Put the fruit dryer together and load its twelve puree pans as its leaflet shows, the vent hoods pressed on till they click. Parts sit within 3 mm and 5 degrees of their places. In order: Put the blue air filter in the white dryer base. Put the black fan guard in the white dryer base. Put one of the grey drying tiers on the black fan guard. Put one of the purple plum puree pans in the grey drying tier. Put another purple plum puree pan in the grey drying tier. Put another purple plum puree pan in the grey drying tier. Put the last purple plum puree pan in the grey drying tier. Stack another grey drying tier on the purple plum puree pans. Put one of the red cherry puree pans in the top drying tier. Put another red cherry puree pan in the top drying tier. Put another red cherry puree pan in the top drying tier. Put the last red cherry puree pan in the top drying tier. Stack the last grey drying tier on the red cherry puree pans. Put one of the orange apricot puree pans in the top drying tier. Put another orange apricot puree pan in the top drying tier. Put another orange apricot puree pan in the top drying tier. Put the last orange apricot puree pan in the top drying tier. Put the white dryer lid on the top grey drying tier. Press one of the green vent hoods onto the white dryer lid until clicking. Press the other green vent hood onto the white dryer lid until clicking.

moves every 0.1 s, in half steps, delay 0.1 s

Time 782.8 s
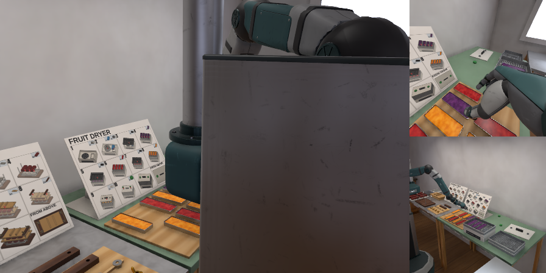C515 R494596516448583518535501594034t515513625i515581626m506544574e528481432

R500540498e500540500
R502538500e500538500
R502536500e500538500
R500538500e500538500
R500536498e500538500
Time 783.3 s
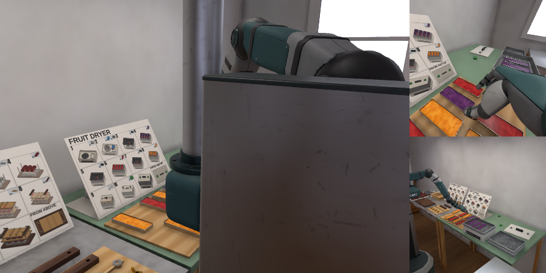C515 R494606516448583518535501594034t515513625i515581626m506544574e528491432

R500532500e500534498
R500522500e500524496
hold
hold
hold
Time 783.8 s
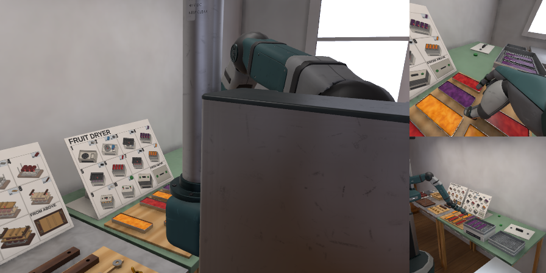C515 R494614516448583518535501594034t515513625i515581626m506544574e528498431

hold
hold
R495502506502502502500
R489504513504502504500
R478510522505504509500
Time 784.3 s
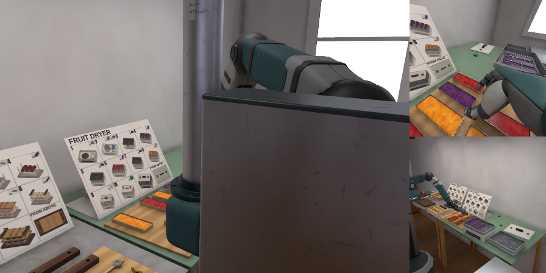C515 R493614516447582519535501594034t515513625i515581626m506544574e528499431

R469514529505504513500
R462516537507506515500
R460516540508506517500
R464516537509506515500
R469514529507504513500
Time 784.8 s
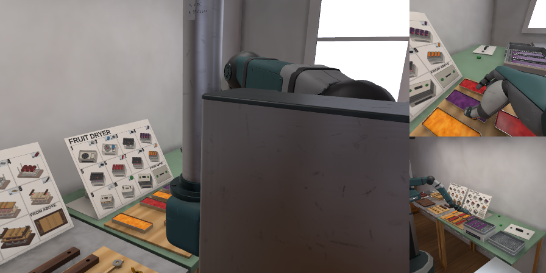C515 R484618525439575526539500592034t515513625i515581626m506544574e525509433

R478508520505504511500
R487506513
R495502508502502504500
hold
hold
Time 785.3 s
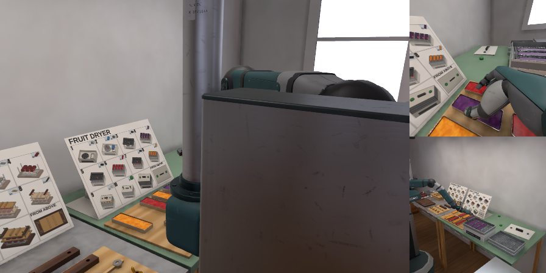C515 R479619529435570529541501591034t515513625i515581626m506544574e523517433

hold
hold
R500500500
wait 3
R500510498
R500524498500498498500
R500536500
R500542500500500500500
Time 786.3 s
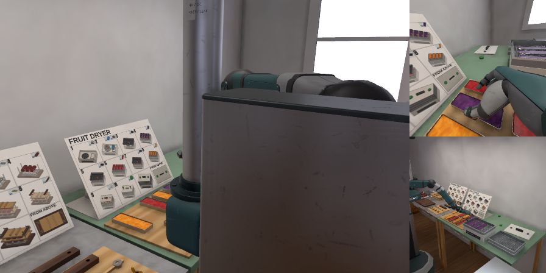C515 R479622529435570529541500591034t515513625i515581626m506544574e523519433

R500538500
R500530498
R502522500
R502516500
R502508500
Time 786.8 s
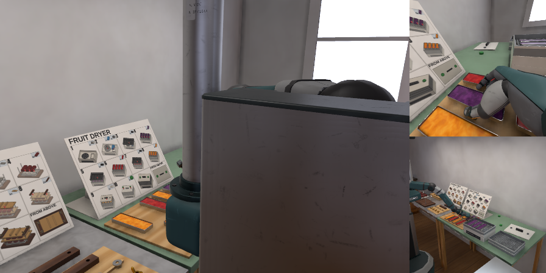C515 R479630529435570529541500591034t515513625i515581626m506544574e523528433

hold
hold
hold
Rt500505500i500495500
hold
Ri500495500
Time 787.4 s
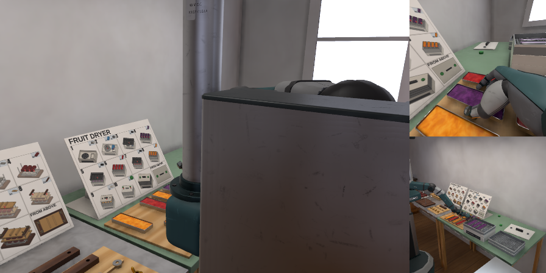C515 R479631529435570529541500591031t515515625i515579626m506544574e523530433

Rt500499500i500494500
Rt500499500i500498500
Rt501507499i501493499m500500499
Rt501515498i502488498m500500497
Rt501519496i502484496
Ri502484496m500500497
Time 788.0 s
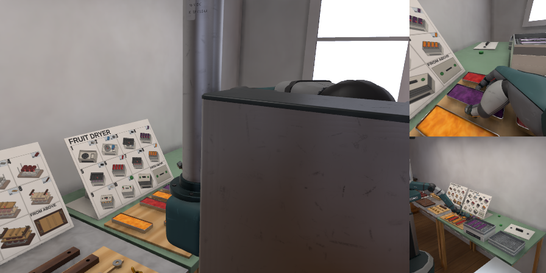C515 R479631529435570529541500591026t515518624i515574626m506544572e523530433

Rt501519496i501482496m500500497
Rt502518497i502482496m500500497
Rm500500497
Rm500500497
R500492500
R500482500m500500497
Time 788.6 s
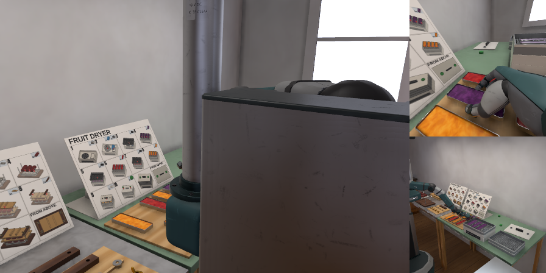C515 R479631529435570529541500591025t515519624i516574625m506544566e523530433

R502464498
R507444495
R522430484502502500500m500501498
R543428468504504498500
R563436450504504498500
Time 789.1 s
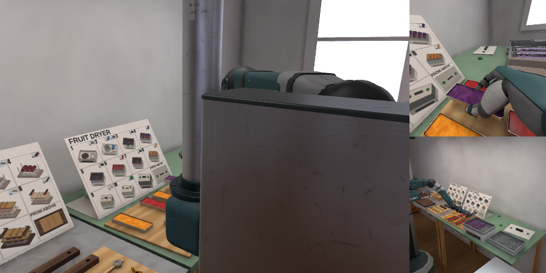C515 R483619527435570530542499591026t515519624i516574625m506544563e524518433

R574446439504506498500
R579454433504508498500
R579458429504508496500
R577460427504508496500
R574460423506508497500
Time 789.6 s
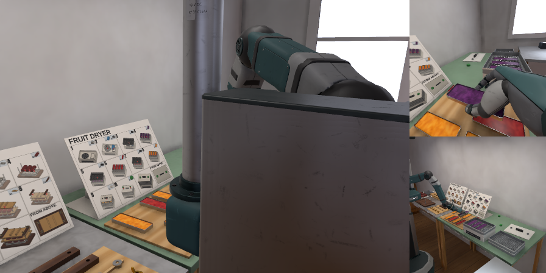C515 R502606512439570537547494588026t515519624i516574625m506545563e531495431

R569460424506508499500
R563464428504508498500
R552468437504506496500
R543474448502504496500
R532480461502504498500
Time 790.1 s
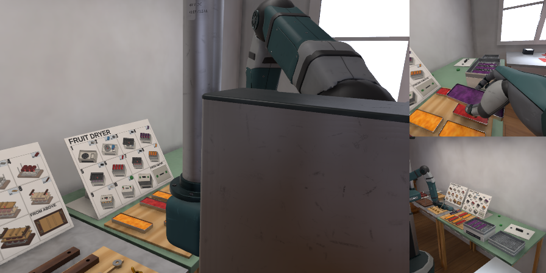C515 R519597494443569544552489585026t515519624i516574625m506545563e539481427

R523486472
R512492483502502500500
R505496492
hold
hold
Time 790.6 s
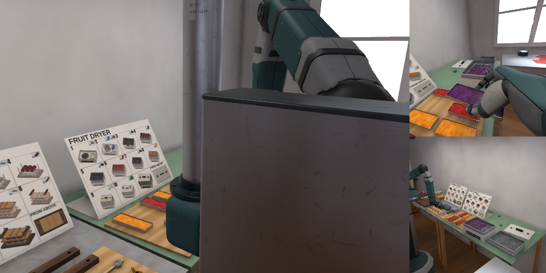C515 R523594489444569546554488583026t515519624i516574625m506545563e541477425

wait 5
Rt503518496i501482496
hold
hold
B502500501
B507500502
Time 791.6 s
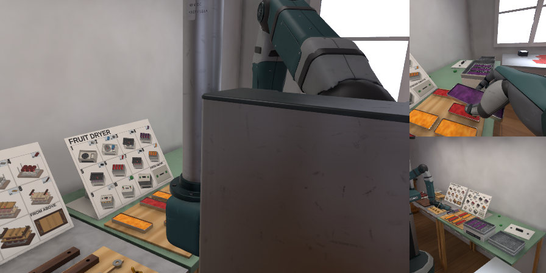C515 R523594489444569546554488583026t516519624i514574625m506545563e541477425

B516500504
B525500506
B533500509
B541500511
Rt500518496 B549501513
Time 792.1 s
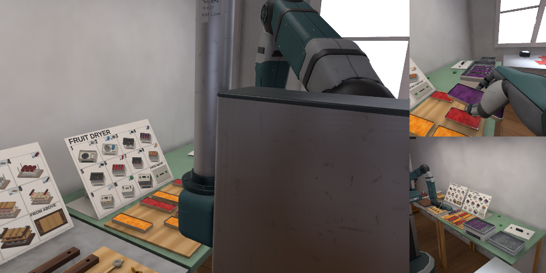C515 R526594497443569546553488584026t516519624i514574625m506545563e545477432

B555501515
B561501516
R500500500 B566501516
B570501518
B573501519
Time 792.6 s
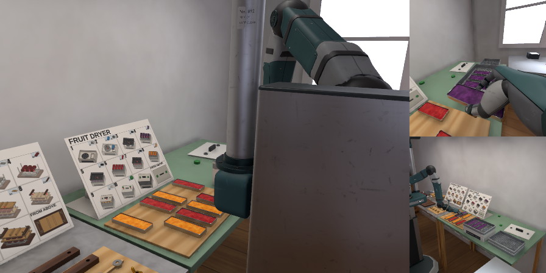C515 R533594519441569542548488587026t515519624i514574625m506545563e556477456

B575501520
B575501520
B576501520
B574501520
B572501519
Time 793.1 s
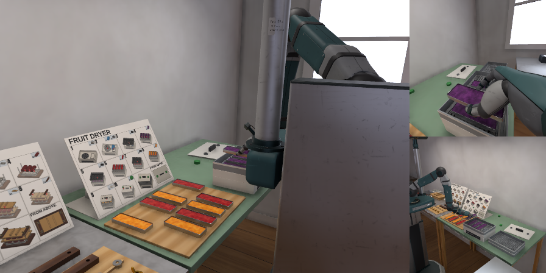C515 R542594550438569538542488590026t515519624i514574625m506545563e569477489

B568501518
B565501517
B559501516
B553501514
B546501512
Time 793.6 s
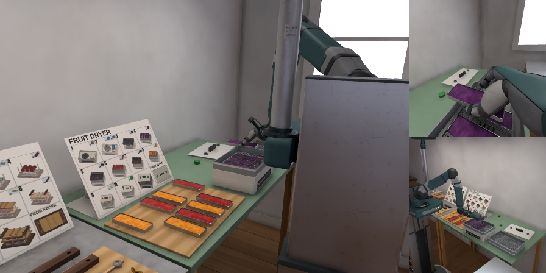C515 R547594579436569534536488592026t515519624i514574625m506545563e578477519

B539501509
B530501507
Rt500518496i503482496 B522500505
B513500502
hold
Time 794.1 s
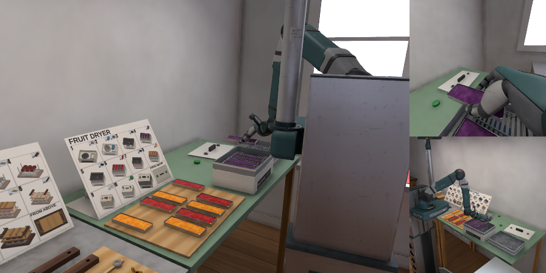C515 R549594594435569532533488594026t515519624i514574625m506545563e582477535

hold
hold
hold
hold
R508502499
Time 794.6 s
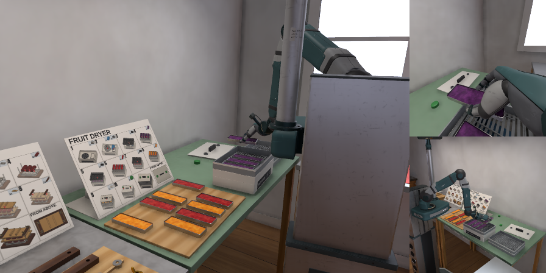C515 R550594595435569532533488594026t514519624i515574625m506545563e583477536

R516506496500502500500
R531512493502504498500
R541516494502506498500
R545516492502506498500
R541514492502506498500
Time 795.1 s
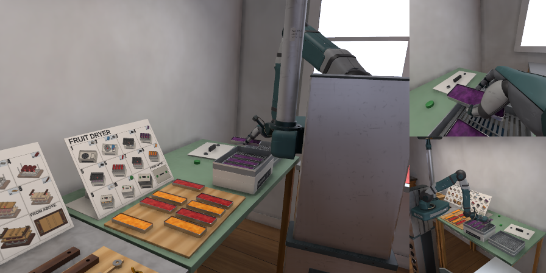C515 R555596594436569534535486593026t514519624i515574625m506545563e585479538

R531510493502504498500
R520508496500504498500
R512504497
Rt503518497
hold
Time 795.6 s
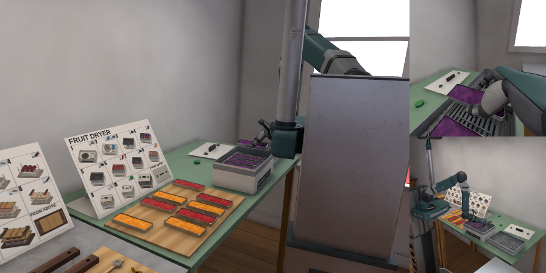C515 R562599593438569537538485591026t514519624i515574625m506545563e587481540

hold
hold
hold
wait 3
R498512500502500500500
R498524500504500500500
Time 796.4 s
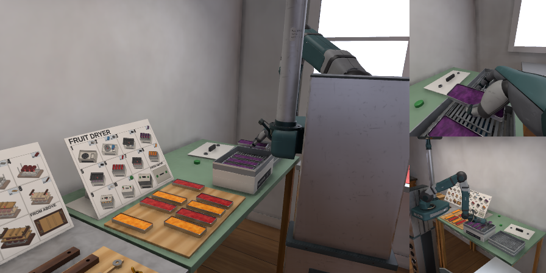C515 R562599593439570537538485591026t515518624i515574625m506545563e588481540

R500536500
R500540500
R500540498
R500532498
R500524500
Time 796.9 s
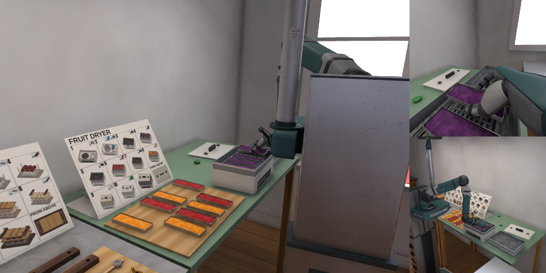C515 R562607593438569538538484591026t515518624i515574625m506545563e586490544

R502514500
R502508500
hold
hold
hold
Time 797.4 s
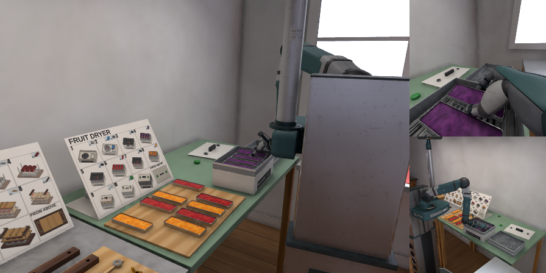C515 R562611593438569538538484591026t515519624i515574625m506545563e586494546

hold
Rt500509499i501491499
Rt499500500i500499500
Rt500498500i500502500
Rt500496500i500504500
Rt500495500i500506500m500499503
Rt500494500m500499507
Rt500494500i500506500m500499508
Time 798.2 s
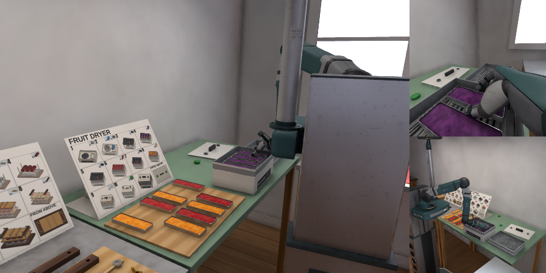C515 R562611593438569538538484591029t515516624i515577625m506544564e586494546

Rt500493500i500506500m500500506
Ri500506500m500500505
R498502500500500500500t500492500
Ri500507500
Rt500491500m500500501
Ri500507499
